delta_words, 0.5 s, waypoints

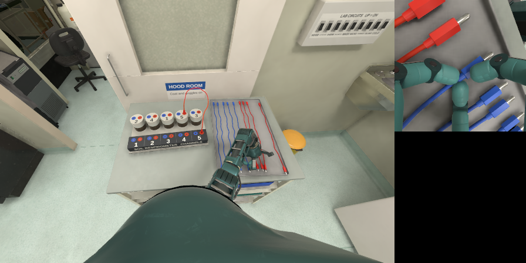R 288 786 327, 2 93 -37, -85 -18 -49, 12, tips 0 -11 136, 18 10 133, -10 6 135. Base. Head -8 54. Camera 1650, 0 81 58, 100 0 0

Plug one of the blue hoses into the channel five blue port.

R left 3 down 5 near 1 tipaway 0 close 6t500501498i498499501m505497498 B500500500
